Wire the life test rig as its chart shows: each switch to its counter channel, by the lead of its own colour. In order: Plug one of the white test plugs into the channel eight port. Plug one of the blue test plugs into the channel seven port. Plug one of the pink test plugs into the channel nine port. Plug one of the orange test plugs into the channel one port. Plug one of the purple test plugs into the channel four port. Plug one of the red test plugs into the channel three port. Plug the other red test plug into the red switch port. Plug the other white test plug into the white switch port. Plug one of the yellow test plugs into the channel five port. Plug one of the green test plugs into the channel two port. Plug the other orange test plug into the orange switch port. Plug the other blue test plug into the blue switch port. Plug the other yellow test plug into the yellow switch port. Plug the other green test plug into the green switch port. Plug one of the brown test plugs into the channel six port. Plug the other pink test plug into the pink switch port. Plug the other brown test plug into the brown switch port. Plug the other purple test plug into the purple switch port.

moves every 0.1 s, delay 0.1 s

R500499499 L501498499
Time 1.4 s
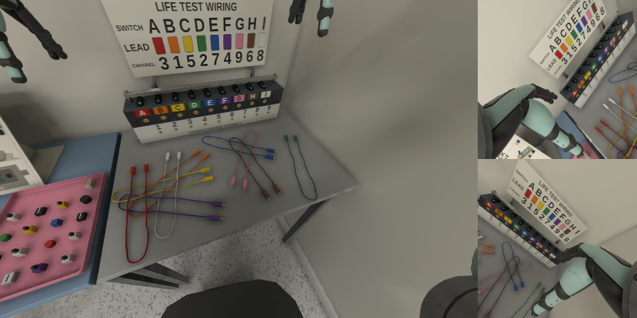C549 R527511332500600500483500599080t513490603i518589604m503590605e593503289 L423526320500600500517500401081t513510603i518411604m503410605e380519252 E490538

R496502501500499501500
R490507505499498502500
R481516510498497503500 L500499499
R472525514498495505500
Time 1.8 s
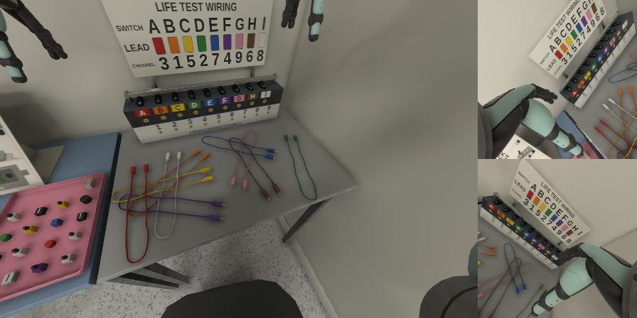C549 R524514334498600499481501598080t513490603i518589604m503590605e592504290 L423525320500600500517500401081t513510603i518411604m503410605e380519252 E490538

R467531514497492507500
R466534512496491508500
R467536509495490509500
R469538506495488510500
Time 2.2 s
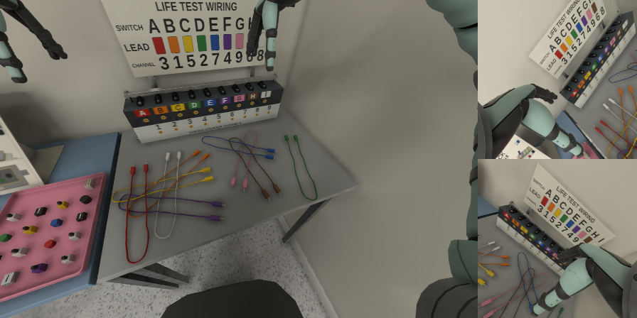C549 R509528340489599492470504595080t513490603i518589604m503590605e587513298 L423526320500600500517500401081t513510603i518411604m503410605e381519252 E490538

R471538502495487510500
R474536499495487511500
R479534496495487511500
R482531493496487511500
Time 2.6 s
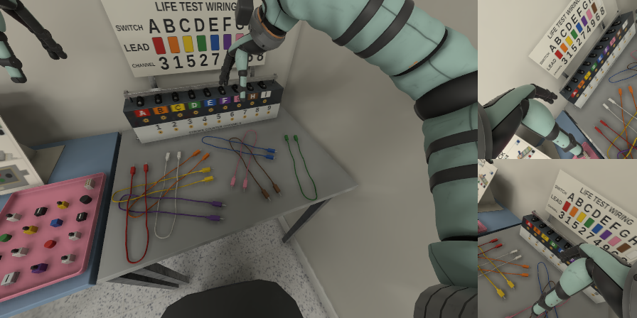C549 R496545341477595481451506587080t513490603i518589604m503590605e584527306 L423526320500600500517500401081t513510603i518411604m503410605e381519252 E490538

R486528490497487512500
R489526488497486512500
R492524487498486511500
R494522487499487512500
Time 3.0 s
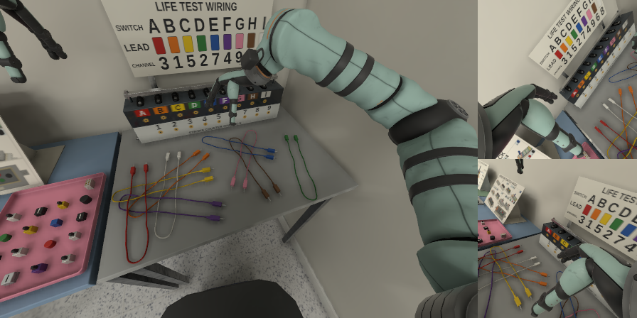C549 R490558336467590471434500575080t513490603i518589604m503590605e585542308 L423525320500600500517500401081t513510603i518411604m503410605e380519252 E490538

R497520485500487512500
R499518484502488512500
R501515483503488513500e507539492
R504514482503488513500e507539489
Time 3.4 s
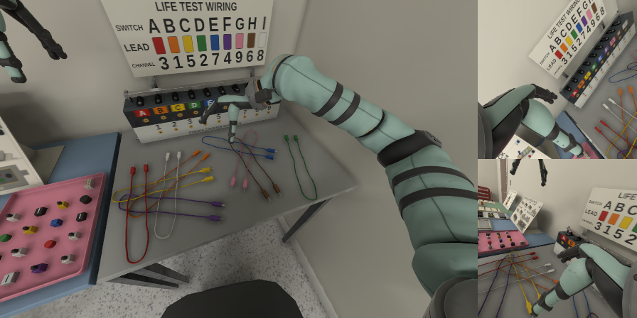C549 R488566330457583465422485561080t513490603i518589604m503590605e589557306 L423525320500600500517500401081t513510603i518411604m503410605e380519252 E490538

R505513481504489512500
R506511480506490512500
R507510479507490513500
R508509478507491513500
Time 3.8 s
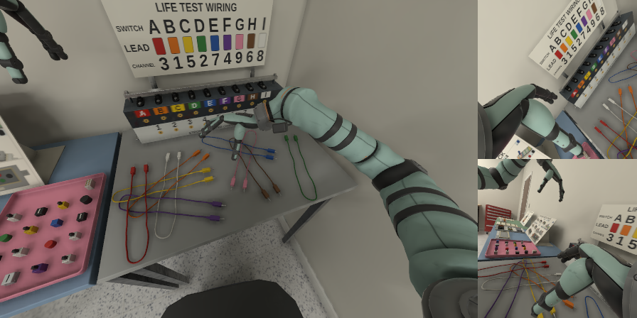C549 R490572322448577464418466546080t513490603i518589604m503590605e593573301 L423526320500600500517500401081t513510603i518411604m503410605e380519252 E490538

R508508477508491512500
R507507476509492512500
R507506475510492512500
R507506474510492512500
